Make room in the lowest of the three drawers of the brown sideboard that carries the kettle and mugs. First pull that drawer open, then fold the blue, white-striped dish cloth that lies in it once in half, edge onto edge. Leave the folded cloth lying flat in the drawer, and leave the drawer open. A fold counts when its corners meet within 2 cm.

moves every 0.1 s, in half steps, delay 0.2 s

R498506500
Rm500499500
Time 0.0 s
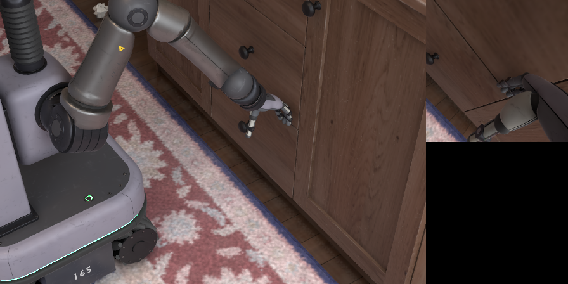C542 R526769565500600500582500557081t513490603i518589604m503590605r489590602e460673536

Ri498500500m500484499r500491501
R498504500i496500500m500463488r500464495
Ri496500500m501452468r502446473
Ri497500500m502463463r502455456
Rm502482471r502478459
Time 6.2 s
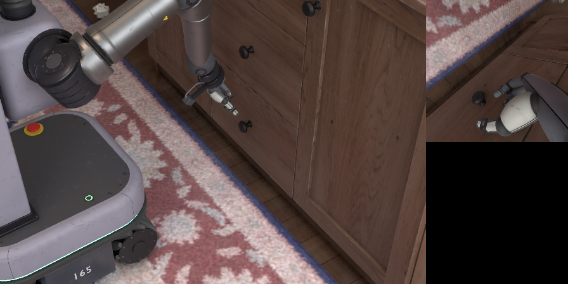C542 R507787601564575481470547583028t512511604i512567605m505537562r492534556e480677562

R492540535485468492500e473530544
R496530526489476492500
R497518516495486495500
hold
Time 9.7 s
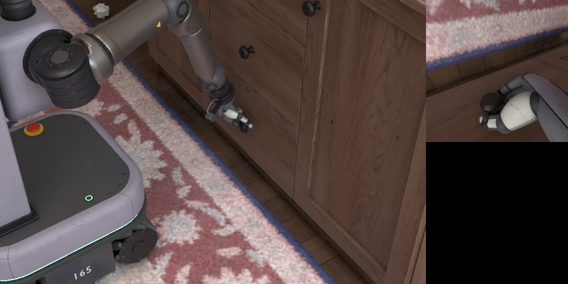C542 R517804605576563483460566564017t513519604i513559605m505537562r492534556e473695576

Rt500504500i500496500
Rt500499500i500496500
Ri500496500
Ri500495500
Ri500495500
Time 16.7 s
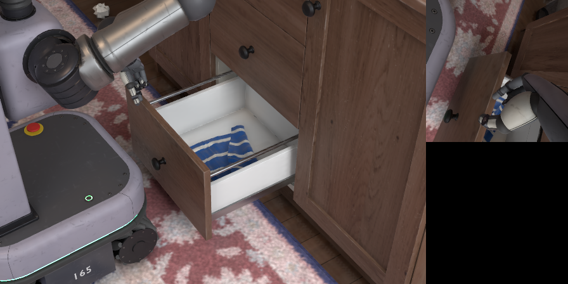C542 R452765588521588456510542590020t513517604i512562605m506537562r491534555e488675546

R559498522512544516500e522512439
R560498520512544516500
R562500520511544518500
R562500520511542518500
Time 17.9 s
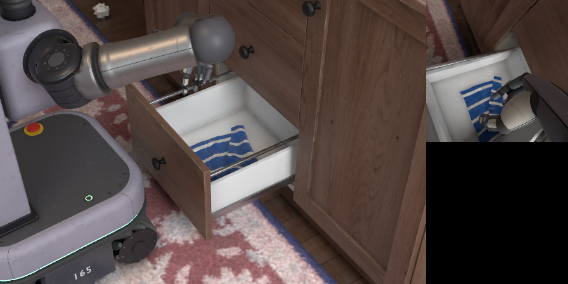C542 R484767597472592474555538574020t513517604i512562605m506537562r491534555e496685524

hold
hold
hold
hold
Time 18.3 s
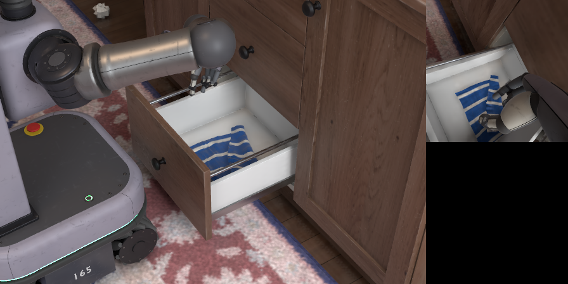C542 R486767597470592476557538573020t513517604i512562605m506537562r491534555e496686524

hold
hold
R498500502
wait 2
R503516505502506498500t500497500i500503500
R509532510507512497500
R517558517511522496500t500497500i500503500
R525578522515528494500e507540517
R530596527517534493500e508558524
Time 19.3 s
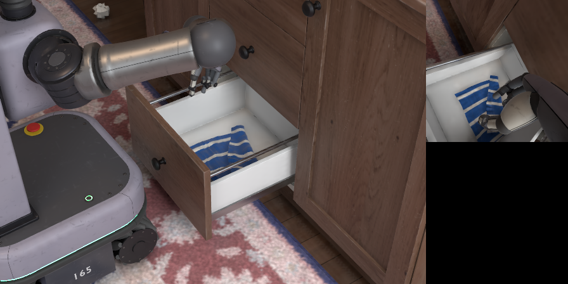C542 R487770598470593478560536572023t513515604i512564606m506537562r491534555e496687525

R534606530520538491500e506568523
R535610532520540491500e503576529
R539608535520542491500
R544600540522542491500
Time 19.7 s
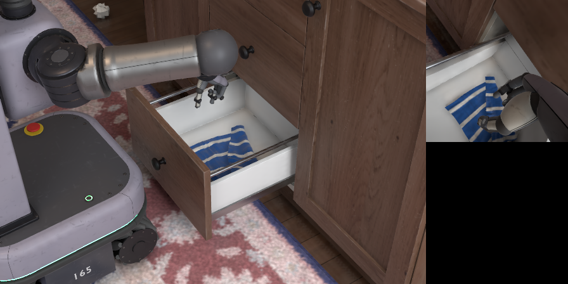C542 R492785603471595493574527562024t513514604i512565606m506537562r491534555e497699530

R551592545522542489500
R559580548522542489500
R564570553522542489500
R565562551520540491500
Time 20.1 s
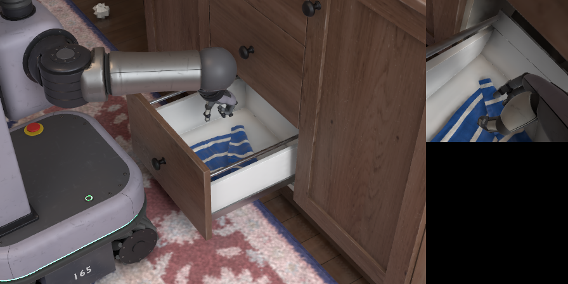C542 R499801610476596510587517546024t513514604i512565606m506537562r491534555e496712536

R559554548517536493500
R548542538513528492500
R534530528511520494500
R520518515507512497500
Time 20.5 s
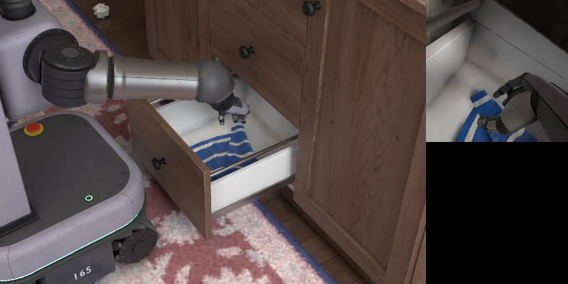C542 R510810619483596524596510527024t513514604i512565606m506537562r491534555e492723543

hold
R504504503
hold
hold
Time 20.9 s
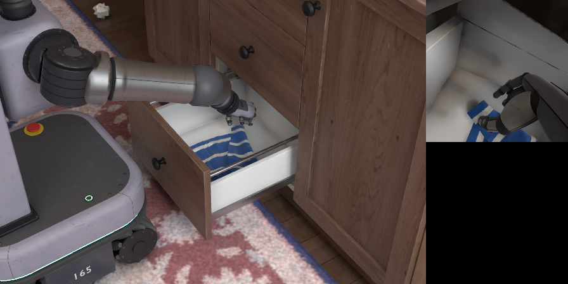C542 R513813621487595529597507521024t513514604i512565606m506537562r491534555e490726544

hold
hold
R502502502
R504502503
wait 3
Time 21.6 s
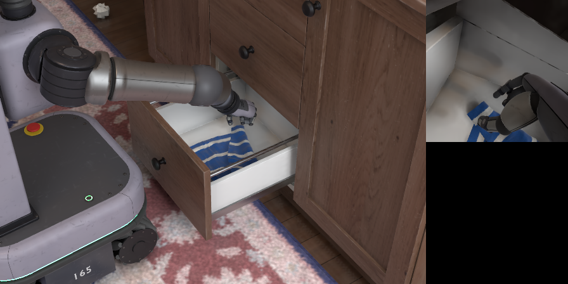C542 R514813622487595529598507521024t513514604i512565606m506537562r491534555e490726545

R498514500501500496500
R496526499501500494500
R494536499501500492500
R496536499
R498532500
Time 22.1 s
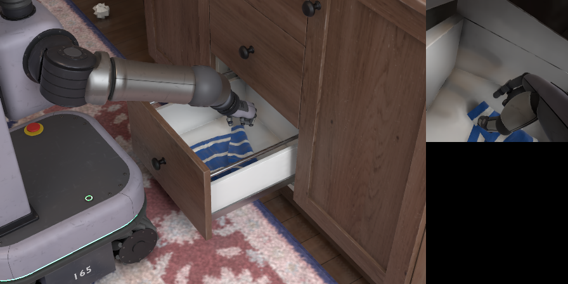C542 R513815622488595529598505521024t513514604i512565606m506537562r491534555e489728545

R498528502
R500520500
hold
hold
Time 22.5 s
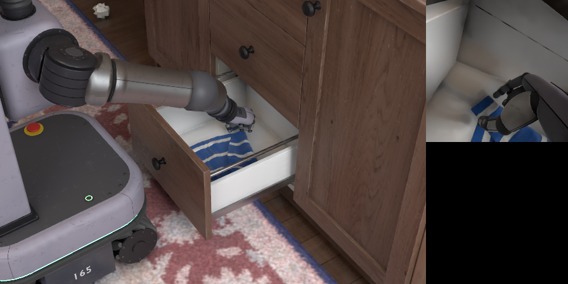C542 R513820621490595529598504521024t513514604i512565606m506537562r491534555e487731547

hold
R504502503t500505500i500495500
R506502503t500506500
R508502503i500495500
R508500503t500504500i500494500
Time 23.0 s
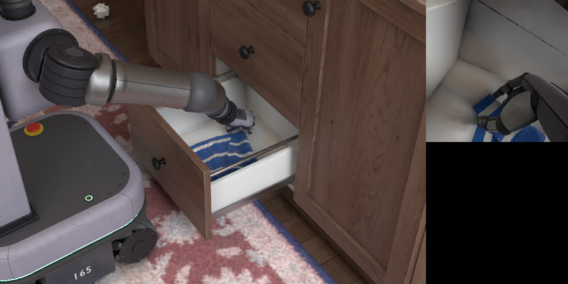C542 R513821621490595529598503521022t513516604i512563606m506537562r491534555e486732547

R510500504t500504500i500494500
R510500504t500504500i500494500
R510500502t500504500i501494500
R510500502t500504500i501494500
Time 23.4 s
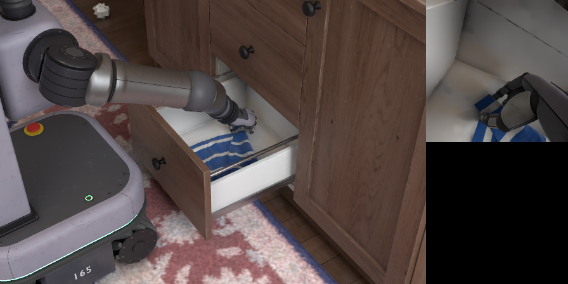C542 R514821622490595529598503521013t513521604i513556606m506537562r491534555e486732547

R510500502t500504500i501494500
R510500502500502498500t500504500i500494500
R510502504t500505500i500494500
R508502503t500505500i501494500
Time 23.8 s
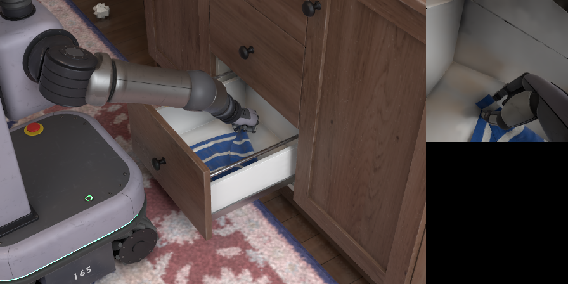C542 R516820622490595529598503521005t513525605i514550606m506537562r491534555e486731548

R506502503t500505500i501493499
R504502501t500505500i501493498
Rt500505500
R500500500500498500500t500507499
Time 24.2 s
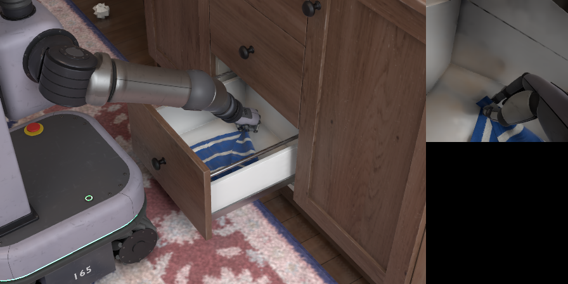C542 R517820622491595530598503520000t513530605i514544606m506537562r491534555e486732548

R496488497497494504500t500505499i500498499
R488476496495490505500t500509497i501492497
R481462491492486509500t501514495i502486495m500500497r500500498
R471458489490482511500t501517493i503483493
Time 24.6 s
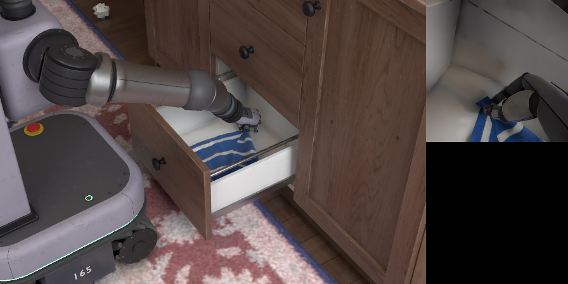C542 R517819622490595529598504522000t513531605i514544606m506537562r491534555e487730547

R470460485490482513500r500500498
R472466487490484511500m500500497r500500498
R481480491493488507500r500500498
R488490496m500500497r500500498
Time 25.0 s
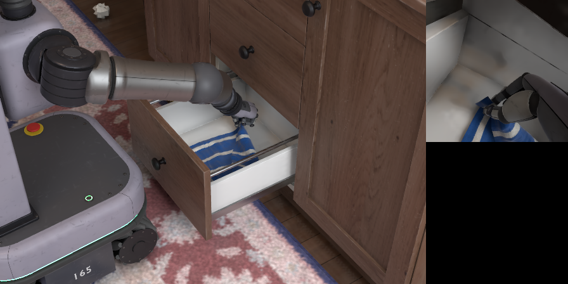C542 R512813620482596523595510530000t513531605i514543606m506537559r491534553e491722544

Rm500500497r500500498
Rr500500498
Rm500500498r500501498
Rm500500498r500501498
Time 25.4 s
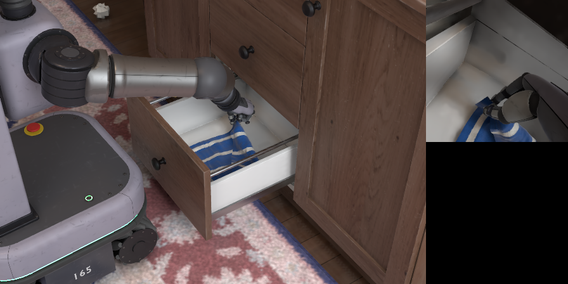C542 R510811619479596520593513534000t513531605i515543606m506537555r491534551e492720544

R492500497498498502500m500501498r500501498
R477500492493492505500r500501498e507486493
R460500483487486508500e508480489
R447500479482480509500r500501499
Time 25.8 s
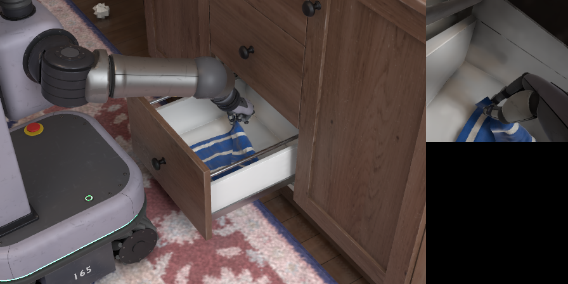C542 R509811619478596519593515535000t513531605i515543606m506538553r491535548e492720544

R439502476480478511500
R437506474478476513500
R436512471478476513500
R438516470478476513500
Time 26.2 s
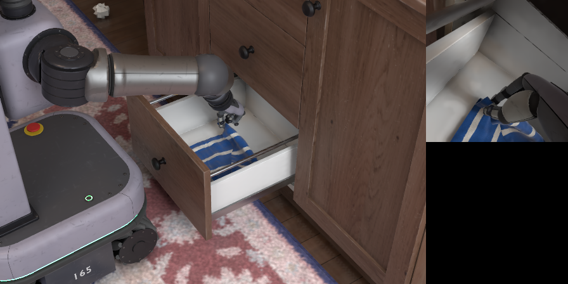C542 R500811614471596506587524543000t513531605i515543606m506538553r491536547e493717543

R442520470480478511500
R450522474482482509500
R465518480487486508500
R480512489
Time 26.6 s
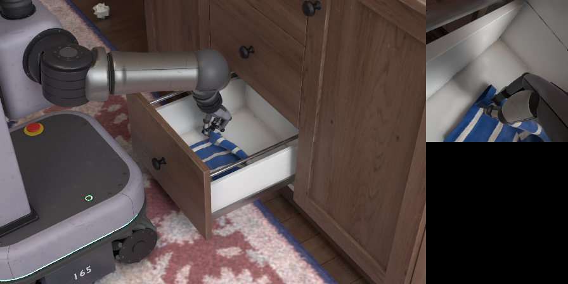C542 R490813609465593491579534550000t513531605i515543606m506538553r491536547e493716545

R491506494
hold
hold
hold
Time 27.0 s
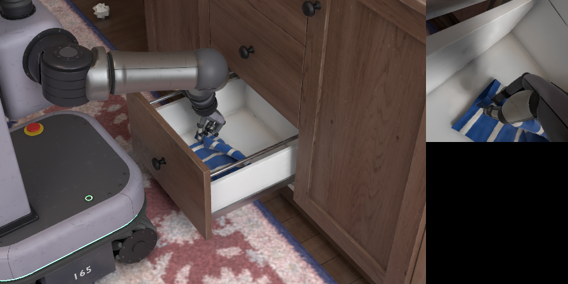C542 R488814607464592486577538552000t513531605i515543606m506538553r491536547e492716545

R494510499
R488516498498498502500
R483524495497496504500
R483522495497496504500
R488518496
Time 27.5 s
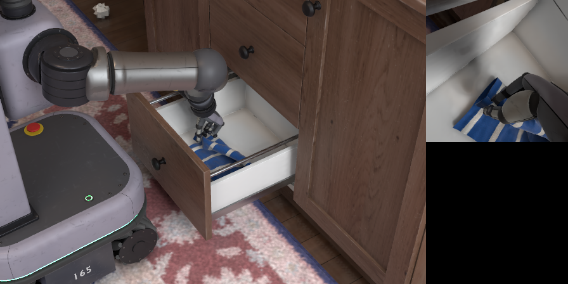C542 R486816607463592485576539552000t513531605i515543606m506538553r491536547e492717546

hold
R498504500
hold
hold
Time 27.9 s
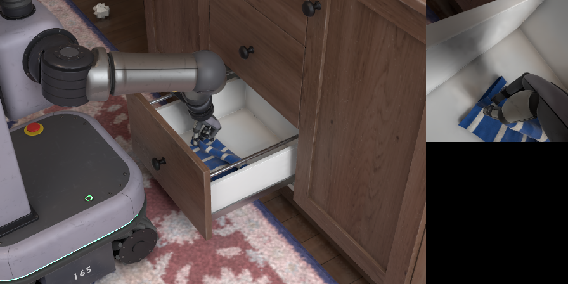C542 R485818606462591484575540553000t513531605i515543606m506538553r491536547e491718546

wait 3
Rt501515495i502487495m500500501
Rt500503498i500499499m500499504r500499503
Rt500491499i498513500m500500505r500498506
Rt500486500i497521501m500498507r500499505
Rt500485500i497522499m500499506r500499505
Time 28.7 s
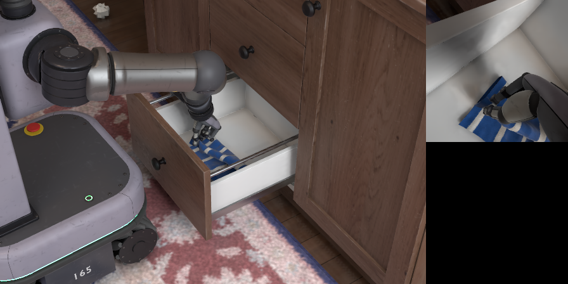C542 R485818606462591485575540553000t513530605i515544606m506537556r491535549e492718546

Rt500491500i499511499r500499504
Rt500497500
Ri500499500
Ri500499500
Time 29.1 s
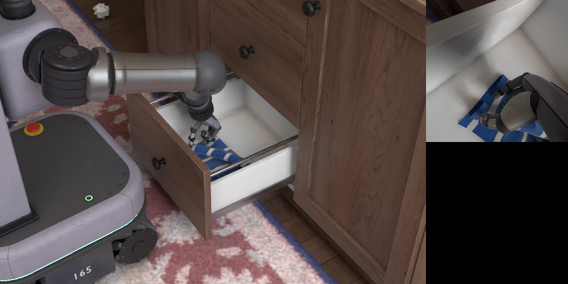C542 R485818606462591485575540553020t513517605i513563605m506536562r491534555e492718546

R498498500
R496494497
R494488497
R493486495
R491482494
R493478491498502500500e511478482
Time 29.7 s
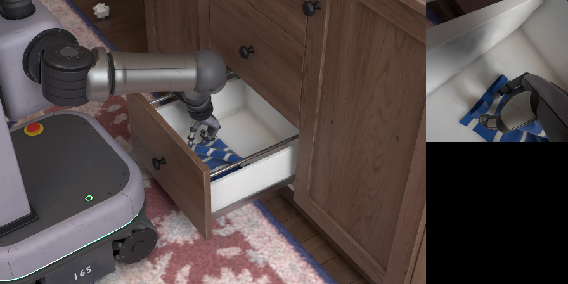C542 R484817606462591485575540553020t513517605i513562605m506536562r491534556e492717546

R498470489498504498500
R511460484499508496500
R527452470499512492500
R548458453500516488500
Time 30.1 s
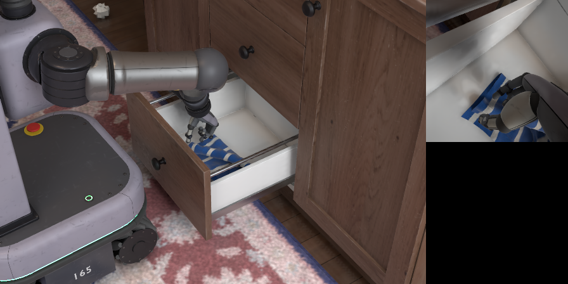C542 R483813605463591485576540552020t513517605i513562605m506536562r491534556e494714543

R567472436500520486500
R581486426501524484500
R588496421499524484500e513482423
R587498423499524484500e509484431
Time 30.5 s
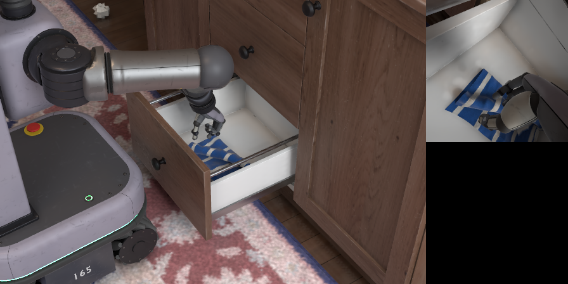C542 R491806597467594488583535544020t513517605i513562605m506536562r491534556e497708534

R580500430498522486500e506488440
R566500442500518488500
R550500455499514492500
R533500471499508494500
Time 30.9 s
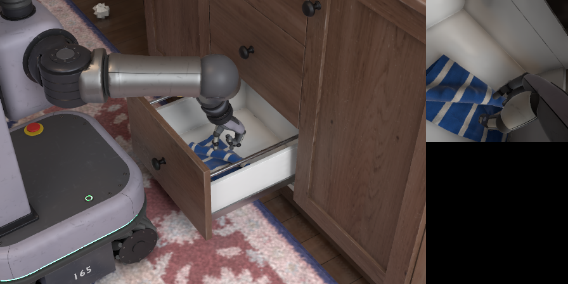C542 R505806585474596491590527533020t513517605i513562605m506536562r491534556e498707525

hold
hold
hold
hold
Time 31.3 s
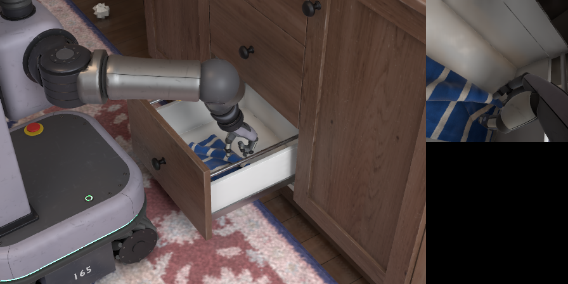C542 R511805580477597492593524529020t513517605i513562605m506536562r491534556e498707522

hold
R496506499498504498500
R492510497495506493500
R485514493490510486500
R481518491487514482500
R478522488483518477500
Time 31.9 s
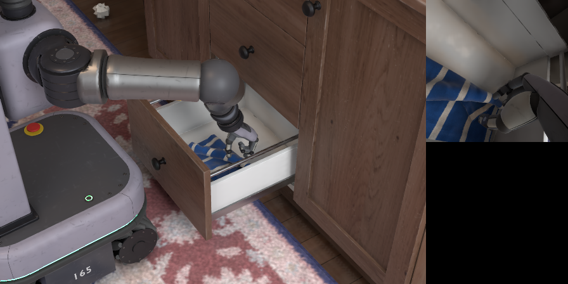C542 R510806580478597491594523526020t513517605i513562605m506536562r491534556e498707523

R476526486482520475500
R474524486484518475500
R478522488485516477500
R481518491489514482500
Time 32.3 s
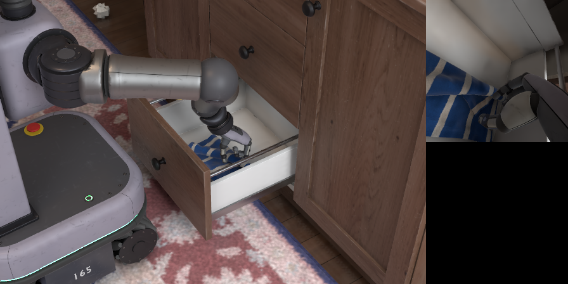C542 R507809578489598484598513515020t513517605i513562605m506536562r491534556e497711530

R487514496490510486500
hold
hold
hold
